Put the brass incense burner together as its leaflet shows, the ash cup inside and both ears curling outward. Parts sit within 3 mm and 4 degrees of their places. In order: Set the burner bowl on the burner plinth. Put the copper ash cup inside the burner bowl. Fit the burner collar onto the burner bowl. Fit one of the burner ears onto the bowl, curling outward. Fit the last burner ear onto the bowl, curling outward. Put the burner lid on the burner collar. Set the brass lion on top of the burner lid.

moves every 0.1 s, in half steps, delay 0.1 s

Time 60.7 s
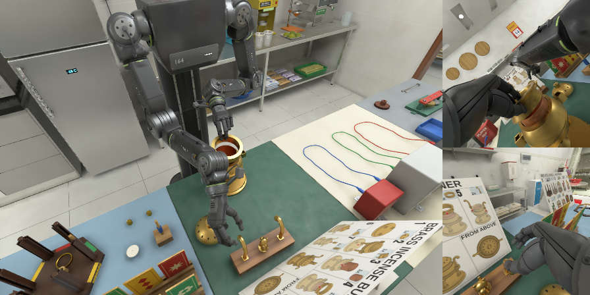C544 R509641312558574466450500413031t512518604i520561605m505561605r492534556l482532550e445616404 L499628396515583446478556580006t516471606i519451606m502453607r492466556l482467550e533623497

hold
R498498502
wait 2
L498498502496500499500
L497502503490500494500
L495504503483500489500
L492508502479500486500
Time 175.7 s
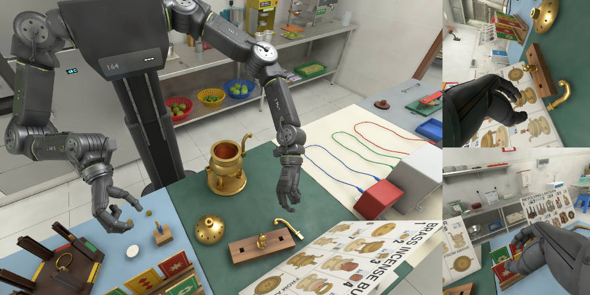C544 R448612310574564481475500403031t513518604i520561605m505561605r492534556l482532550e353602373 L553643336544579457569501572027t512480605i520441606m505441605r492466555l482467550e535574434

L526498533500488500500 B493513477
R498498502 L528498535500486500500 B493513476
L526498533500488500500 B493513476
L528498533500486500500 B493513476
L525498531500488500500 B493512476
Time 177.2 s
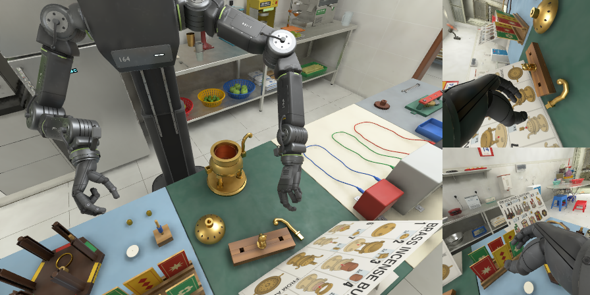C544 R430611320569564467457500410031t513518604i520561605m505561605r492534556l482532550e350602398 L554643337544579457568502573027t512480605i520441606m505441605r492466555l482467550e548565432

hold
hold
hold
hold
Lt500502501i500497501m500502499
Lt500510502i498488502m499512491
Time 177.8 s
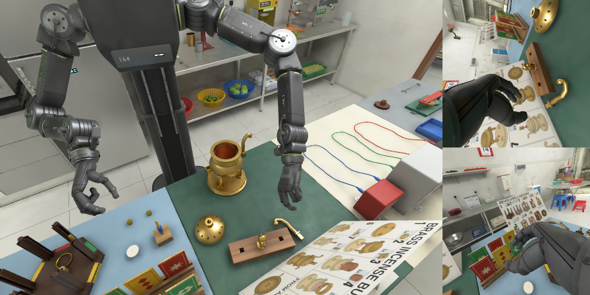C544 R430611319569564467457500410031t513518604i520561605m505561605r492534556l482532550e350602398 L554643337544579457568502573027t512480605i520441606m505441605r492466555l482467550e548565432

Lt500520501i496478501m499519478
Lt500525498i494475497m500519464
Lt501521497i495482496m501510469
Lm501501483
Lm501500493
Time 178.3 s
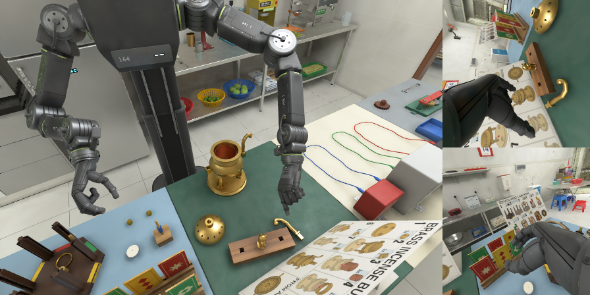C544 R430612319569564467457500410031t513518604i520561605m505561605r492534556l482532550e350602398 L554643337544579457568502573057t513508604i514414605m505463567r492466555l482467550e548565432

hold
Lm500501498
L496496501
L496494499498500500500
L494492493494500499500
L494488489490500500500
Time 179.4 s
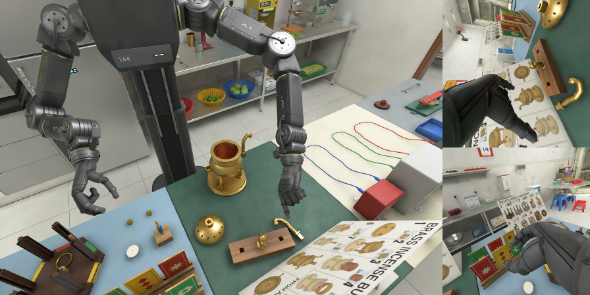C544 R430611319569564467457500410031t513518604i520561605m505561605r492534556l482532550e350602398 L554640332546573450567509574061t513511603i513411604m505464563r492466555l482467550e547567433

L515480484486486493500e492530508
L523486491492484490500e492530510
L525494501498484490500e492530510
L524504509504484491500e492528510
L520512516511488494500e490528510
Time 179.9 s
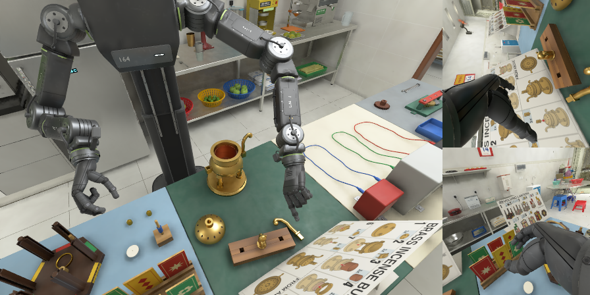C544 R430612319569564467457500410031t513518604i520561605m505561605r492534556l482532550e350602398 L558637330555568451559510580061t513511603i513411604m505464563r492466555l482467550e546572435

L513518520516492497500e490528510
L503520524518498500500e490526510
L493522526519504504500e492524512
L487520525516510507500e492522512
L480516521514514509500e494520510
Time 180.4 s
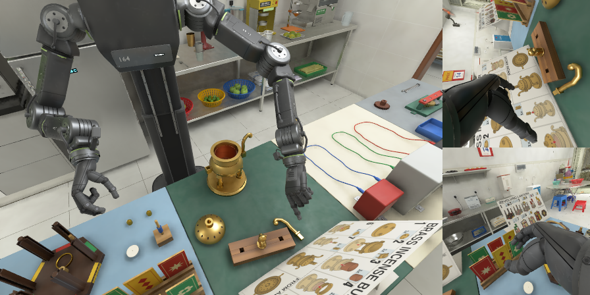C544 R430612319569564467457500410031t513518604i520561605m505561605r492534556l482532550e350602398 L560641335555573460558501582061t513511603i513411604m505464563r492466555l482467550e545577438

L477510517510516510500e494516510
L476506513506516509500t499500500e495514507
L478502511502516508500e495512507
L481500508500512508500e495510505
L485498505499510506500e497508503
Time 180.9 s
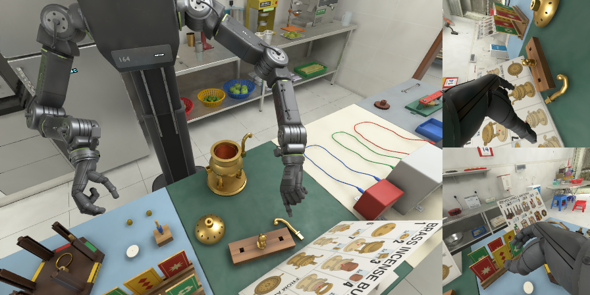C544 R430611319569564467457500410031t513518604i520561605m505561605r492534556l482532550e350602398 L556643337547578459565500576061t513511603i513411604m505464563r492466555l482467550e544579439

hold
hold
hold
hold
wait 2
L499498504 B500501499
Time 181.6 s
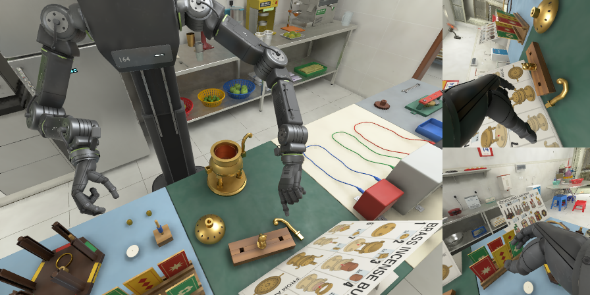C544 R430611319569564467457500410031t513518604i520561605m505561605r492534556l482532550e350602398 L555643337544579457568502574061t512511603i513411604m505464563r492466555l482467550e544580440

B499501498
L501498506500498500500 B499502496
L504498509 B499502495
L505496511500496500500 B498503493
L506498511500496500500 B497504492
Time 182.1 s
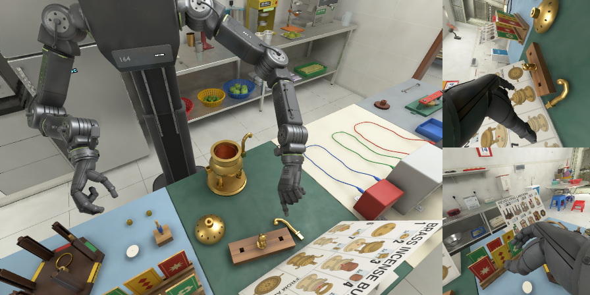C544 R429612320569564466456500410031t513518604i520561605m505561605r492534556l482532550e349602400 L554644337544579457568502573061t512511603i513411604m505464563r492466555l482467550e545580440

L507496513500496500500 B497505491
L509498514500496500500 B498505490
L512498516500494500500 B497506489
L512498516500494500500 B497507488
L514498519500492500500 B496507487
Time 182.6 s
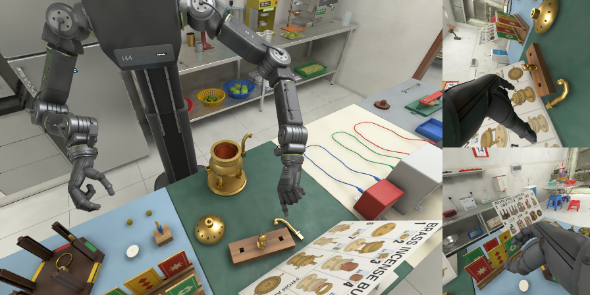C544 R426612322568564463453500412031t513518604i520561605m505561605r492534556l482532550e350602405 L554643337544579457568502573061t512511603i513411604m505464563r492466555l482467550e547579440

L517498523500492500500 B496507485
L515498523500492500500 B495508484
L515496523500492498500 B495509483
L520498524500490500500 B495509482
L522498526500490500500 B495510481
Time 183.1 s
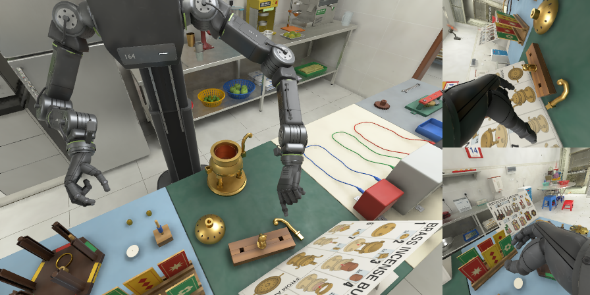C544 R422611325566564460448500415031t513518604i520561605m505561605r492534556l482532550e349602411 L554643337544579457568502573061t512511603i513411604m505464563r492466555l482467550e550579440

L520498526500490500500 B495510480
L523498528500490500500 B495511479
L523498530500488500500 B494511478
L523498530500488500500 B494512478
L525498531500488500500 B494512477
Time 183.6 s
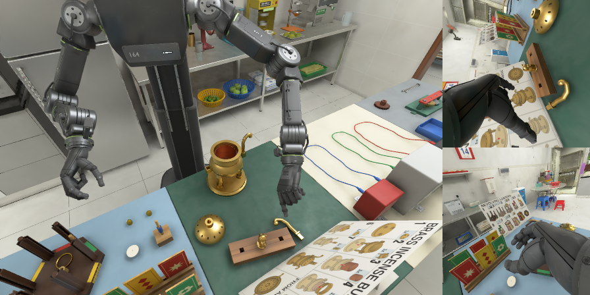C544 R415612330562564455441500419031t513518604i520561605m505561605r492534556l482532550e350602422 L554643336544579457569502573061t512511603i513411604m505464563r492466555l482467550e555578439

L526498533500488498500 B494512477
L528500533500488500500 B493512476
L526498535500488500500 B493513475
L528498535500486500500 B493513474
L530498534500486500500 B493513475
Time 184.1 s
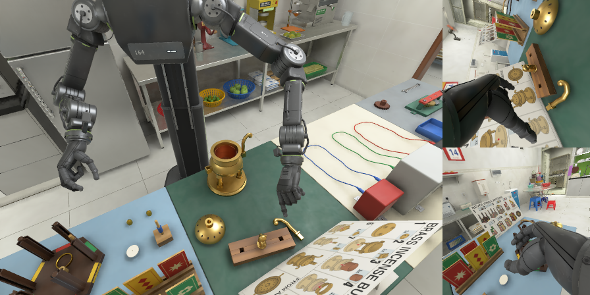C544 R409611337558564450434500424031t513518604i520561605m505561605r492534556l482532550e352602434 L553643336543579457569502572061t512511603i513411604m505464563r492466555l482467550e560578439

L528498535500486498500 B493513475
L528498535500486498500 B493514474
L529498537498486500500 B493514473
L531498536498486500500 B493514473
L531498536500486500500 B493513474
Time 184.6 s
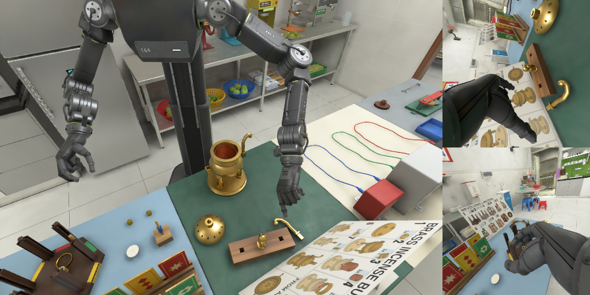C544 R404612343554564445428500430031t513518604i520561605m505561605r492534556l482532550e355602443 L553644336544579457569502573061t512511603i513411604m505464563r492466555l482467550e564579438

L531498536500486500500 B493513474
L529498537500486500500 B493514474
L531498536500486500500 B493514473
L531498536500486500500 B493514474
L531498536500486498500 B493513474
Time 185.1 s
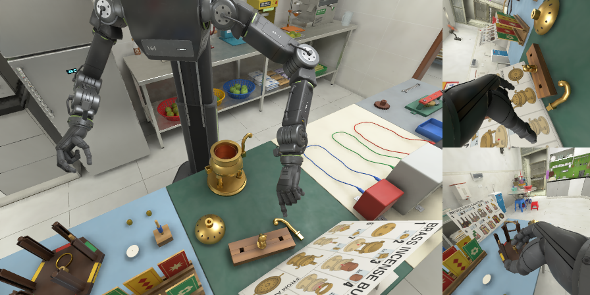C544 R398611351548564440422500438031t513518604i520561605m505561605r492534556l482532550e360602458 L553643336543579457569502573061t512511603i513411604m505464563r492466555l482467550e571578436

L528498535500486498500 B493513475
L528498535500486498500 B493513475
L528498533500488500500 B493513475
L528498533500488500500 B493512476
L528498533500488500500 B494512477
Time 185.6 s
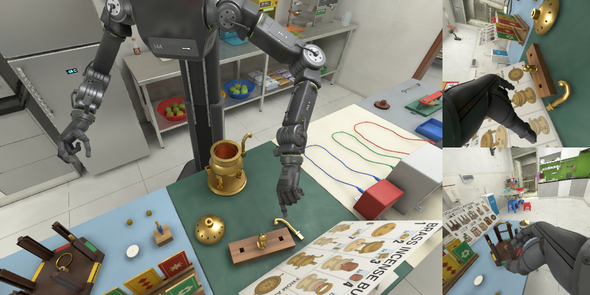C544 R394611359542564436417500445031t513518604i520561605m505561605r492534556l482532550e364602466 L553643336543579457569502573061t512511603i513411604m505464563r492466555l482467550e575578435

L526498533500488500500 B494512477
L525498531500488498500 B494511478
L525500529500488498500 B494511479
L525498529500488498500 B495511480
L523498528500490500500 B495510480
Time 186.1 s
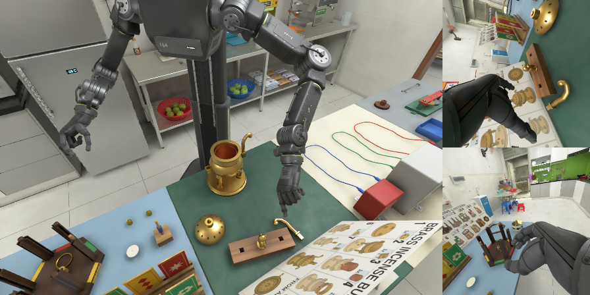C544 R390611366537564433413500451031t513518604i520561605m505561605r492534556l482532550e370602476 L553643336544579457569502573061t512511603i513411604m505464563r492466555l482467550e579578434

L522498526500490500500 B495509481
L520498526500490500500 B495509482
L518498525500490500500 B495509484
L517498523500492500500 B496508485
L519498520500492500500 B496507486
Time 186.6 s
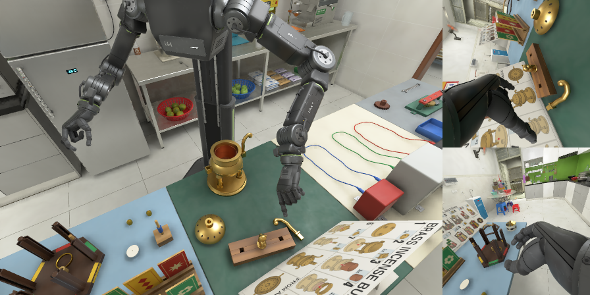C544 R388611372533564430409500457031t513518604i520561605m505561605r492534556l482532550e375602484 L553643336543579457568502573061t512511603i513411604m505464563r492466555l482467550e582579432

L516498519500494498500 B496507486
L514498519500494498500 B496506488
L512498518500494498500 B497506489
L512498516500494500500 B498505490
L509498514500494500500 B498504491
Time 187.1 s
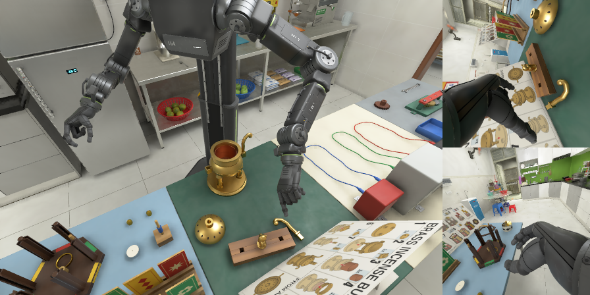C544 R387611376530564429408500461031t513518604i520561605m505561605r492534556l482532550e378602488 L554643336544579457569502573061t512511603i513411604m505464563r492466555l482467550e584579432

L509498512 B498503493
L506498511500496500500 B498503495
L504498509 B499503496
L504498507 B499502497
L503498505 B499501498
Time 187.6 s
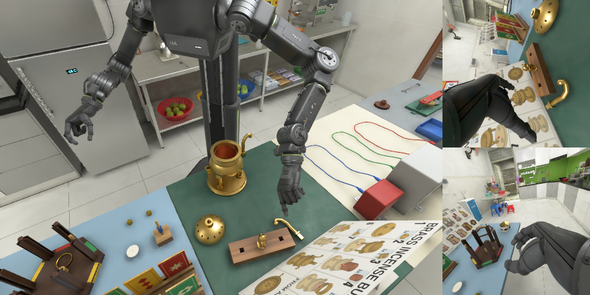C544 R386611378528564429407500463031t513518604i520561605m505561605r492534556l482532550e380602490 L554643337544579457568502573061t512511603i513411604m505464563r492466555l482467550e585580432

hold
hold
hold
hold
R508502500498496502500 L498508502t500498501i499502501
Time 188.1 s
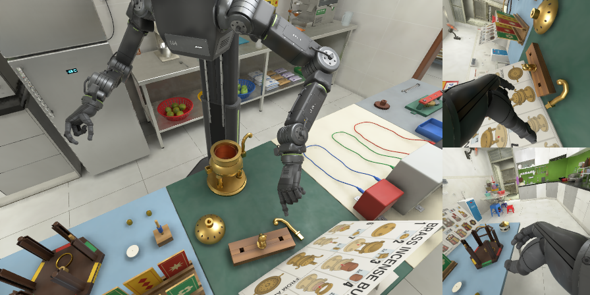C544 R386612378528564428407500463031t513518604i520561605m505561605r492534556l482532550e381602491 L554643337544579457568502573061t512511603i513411604m505464563r492466555l482467550e585580432

R520506498497490505500 L498516502t500493502i499507502
R536514494494482510500 L498524502t500490499i499511497
R551522489491476514500 L498526500t500489494i500512493
R564528486488470519500 L498528500t500489488i500512486
R576532483486464521500 L498530500t501490488i501510490
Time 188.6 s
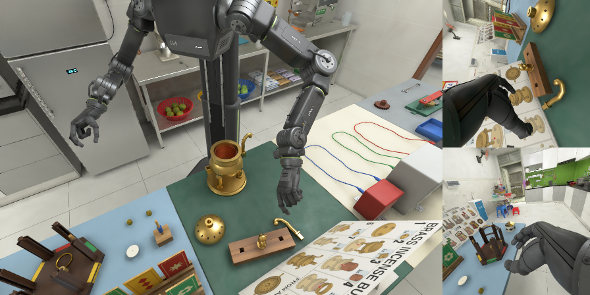C544 R392614377531564429411493455031t513518604i520561605m505561605r492534556l482532550e382603491 L554647337544579457568502573041t513498601i512425600m505464563r492466555l482467550e584582432

R582532482487460523500 L498528500t501489492i501510494
R584534481487460523500e510506490 L498530502t501488496i501510498
R584534481485460524500 L498528502t501490498i501505499
R584534481485458524500 L498528502500502500500t500496499i501505500
R584536481485458524500 L498528500i501504500
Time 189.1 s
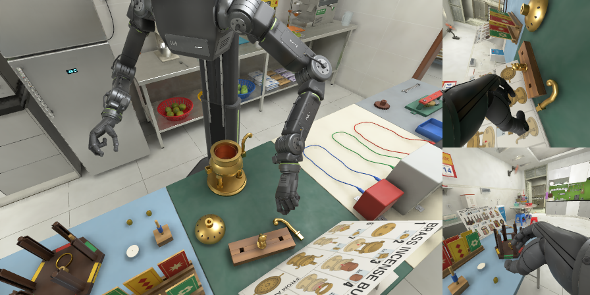C544 R408621373539563433428475435031t513518604i520561605m505561605r492534556l482532550e385605489 L554653336544579457568502573018t514482591i514439591m505464563r492466555l482467550e581586432

R586534481487458523500 L498528500i500503500
R586534481487458523500 L498530502t500499500
R586532479487460523500 L498528500
R586532479485460524500 L498528502t500497499i500504499m500500499l500500499
R584532480485460524500 L498528502t500498500i500501500m500500499l501500500
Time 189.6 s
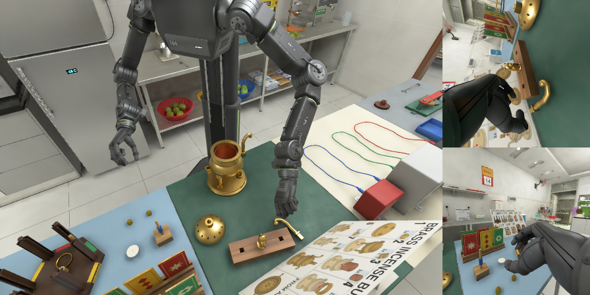C544 R425628368546564439453459422031t513518604i520561605m505561605r492534556l482532550e388607484 L554659336544579457569502573015t514481590i514443591m505464563r492466555l482467550e578590432

R584534481485458526500 L498528502t500497500i500502500
R584534481487458525500 L498528502t501499501i500498501m500500501
R584534480487458525500 L498528500
R584532480487460523500 L498528500
R582532480487460523500 L498528500
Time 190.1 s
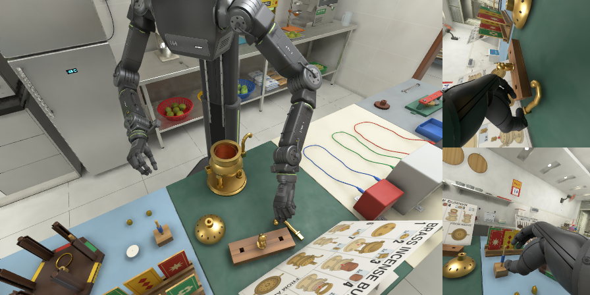C544 R444635363552567447487445418031t513518604i520561605m505561605r492534556l482532550e393606472 L553666336544579457569502573013t515478591i514443592m505464563r492466555l483467550e574594432

R578530483486464521500 L498524500
R564524486490468519500 L498516502
R551518489491474514500
R535512492494482511500
R522506497
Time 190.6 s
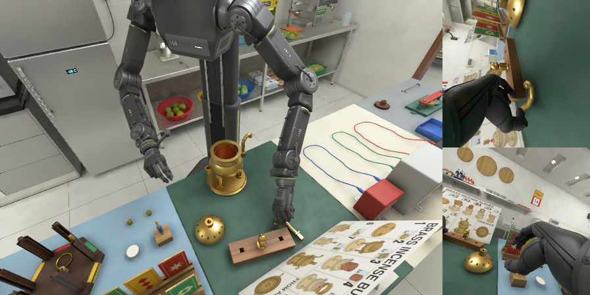C544 R456640360554570453510439421031t513518604i520561605m505561605r492534556l482532550e398604464 L553669336544579457569502573013t515478591i514443592m505464563r492466555l483467550e572596431

R510504500499494504500
hold
hold
R500498502
hold
hold
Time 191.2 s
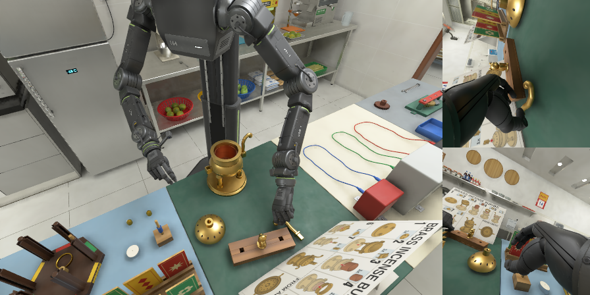C544 R458641360554571454515439422031t513518604i520561605m505561605r492534556l482532550e399603461 L553669336544579457569502573013t515478591i514443592m505464563r492466555l483467550e572596431

L500502502
L500506502
L498510502
L498512502
L498514502
L500514502
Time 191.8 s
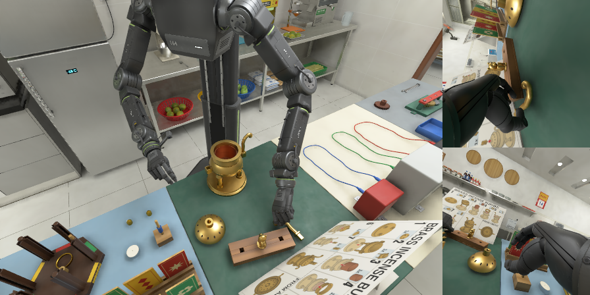C544 R458641360554571454515439422031t513518604i520561605m505561605r492534556l482532550e399603461 L553671336544579457569502573013t515478591i514443592m505464563r492466555l483467550e571597431

L500514502
L498512502
L498514502
L498512502
L500514502
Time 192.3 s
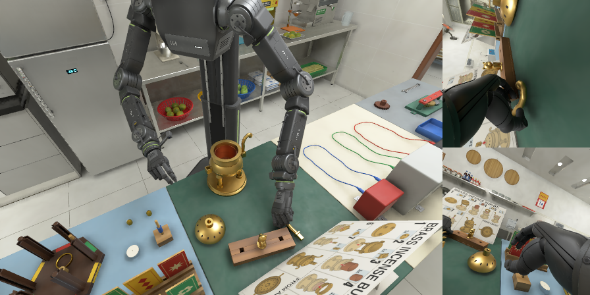C544 R458641360554571454515439422031t513518604i520561605m505561605r492534556l482532550e399603461 L553674336544579457569502573013t515478591i514443592m505464563r492466555l483467550e569599431

L500514502
L498512502
L498508502
hold
L500498502
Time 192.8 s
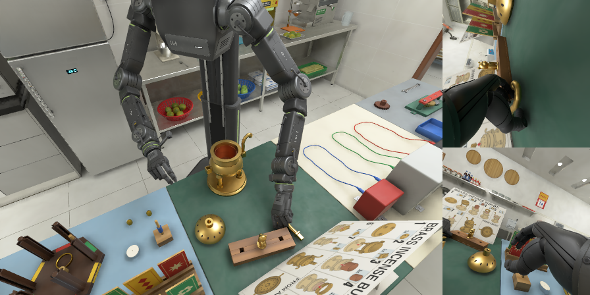C544 R458641360554571454515439422031t513518604i520561605m505561605r492534556l482532550e399603461 L553677336544579457569502573013t514478590i514443592m505464563r492466555l483467550e567600430

hold
hold
hold
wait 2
L498498502t500495500i500505500
hold
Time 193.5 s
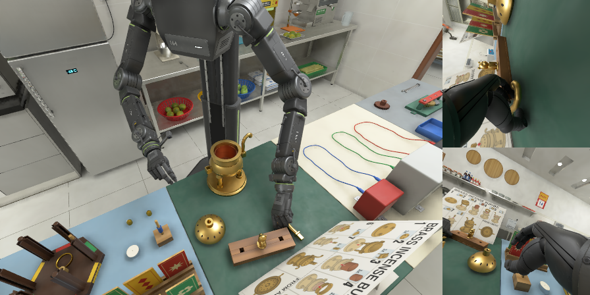C544 R458641360554571454514439422031t513518604i520561605m505561605r492534556l482532550e399603461 L553677335544579457569502573013t514478590i514443592m505464563r492466555l483467550e567600430

Li500505500
Li501505500
Li501505500
Lt500504500i501505500
Lt500501499i500502499
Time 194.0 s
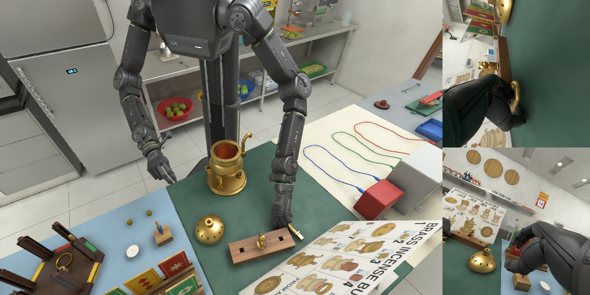C544 R458641360554571454514439422031t513518604i520561605m505561605r492534556l482532550e399603461 L553676335544579457569502573005t514474591i515450592m505464563r492466555l483467550e567600430

Lt501495498i501505497m500500498r500500499l500500499
Lt501489495i501509494m500500497r500500497l500500498
hold
Lt501495498i501505497m500500497l501500498
Lt501497499i501503498r500500498l501500498
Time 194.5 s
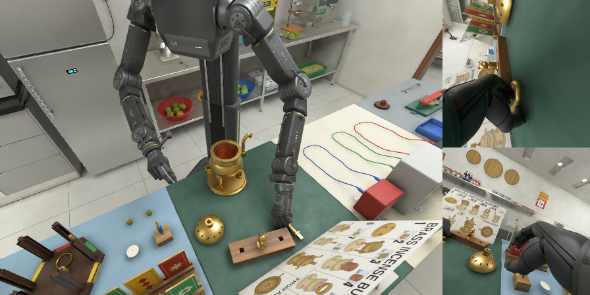C544 R458641360554571454515439422031t513518604i520561605m505561605r492534556l482532550e399603461 L553677335544579457569502573003t514474590i515452591m505463559r492466553l483467548e567600430

Lm500500497r500500498
Lt500497499r500500498l500500498
Lt500495498i500505498m500500497r500500498l500500498
hold
Li501505498m500500498r500500498l500499498
hold
Lm500499498r500499498
hold
hold
hold
L498498502
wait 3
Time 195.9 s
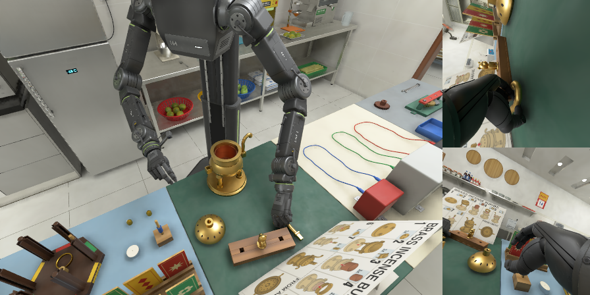C544 R458641360554571454515439422031t513518604i520561605m505561605r492534556l482532550e399603461 L553677335544579457569502573004t514474590i516452591m505462553r492465548l482466543e567600430

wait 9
Lt500497499i500503499
L498498502t500501500i500501500
Li500499500
Lt500502500i500498500
Lt500502500i500497500
Lt500503500i500497500
Lt500502500
Lt500499500i500498500
hold
Lt500499500
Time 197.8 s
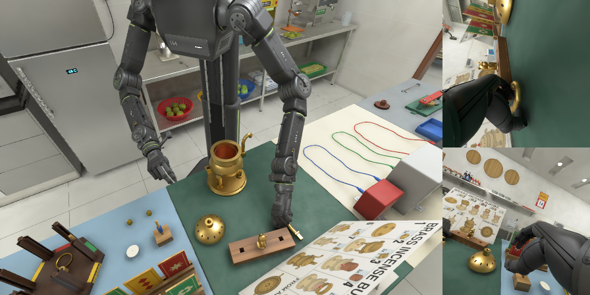C544 R458641360554571454515439422031t513518604i520561605m505561605r492534556l482532550e399603461 L553677335544579457569502573010t514477590i515448591m505462553r492465548l482466543e567600430

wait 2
Lt501495501i500504501m500501509r500501508l500501507
hold
Lt500498500i500505500
Lt500501499i500501499
Lt501497498i501505497r500500499l500500499
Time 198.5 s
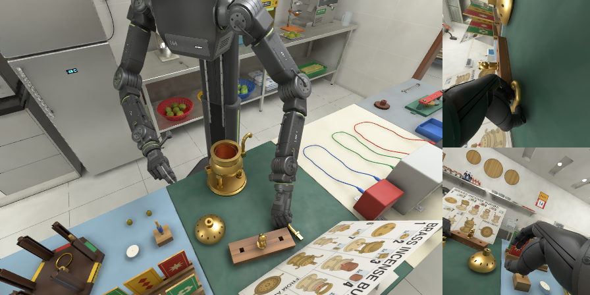C544 R458641360554571454514439422031t513518604i520561605m505561605r492534556l482532550e399603461 L553677335544579457569502573004t514474591i515450592m506464562r492466555l482467550e567600430

Lt501492496i502508495m500500497r500500497l501500498
Lt501489495i502510494
Lt501493497i501506497r500500498l501500498
Lt500495499i500504499m500500497r500500498l500500498
Lr500500498l500500498
